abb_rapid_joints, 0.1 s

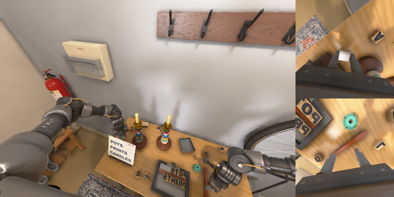R joints 65 48 -115 114 -54 -32 95, 331 -316 72, 0 0 -100, 82 -58 0, 60. L joints 70 33 -112 78 -54 -10 -12, 509 301 60, 1 0 -100, 54 -84 1, 33. Torso joints 937. Base. Camera 134 17 827, 75 15 -65, 19 -98 0
T_ROB_R: MoveAbsJ [64.7,47.8,-115.4,114.1,-54.2,-32.4,95.0], vmax, fine, tool0;
T_ROB_R: g_MoveTo 59.7;
T_ROB_L: MoveAbsJ [70.0,32.9,-112.0,78.3,-54.1,-10.2,-11.6], vmax, fine, tool0;
T_ROB_L: g_MoveTo 32.8;
Set_torso [937.4];
Set_base [0.0,0.0,0.0];

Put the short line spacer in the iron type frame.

T_ROB_R: MoveAbsJ [64.7,47.8,-115.4,114.1,-54.1,-32.4,94.9], vmax, fine, tool0;
T_ROB_L: MoveAbsJ [77.1,36.7,-109.1,88.9,-62.6,-9.9,-5.6], vmax, fine, tool0;
T_ROB_L: g_MoveTo 0.3;
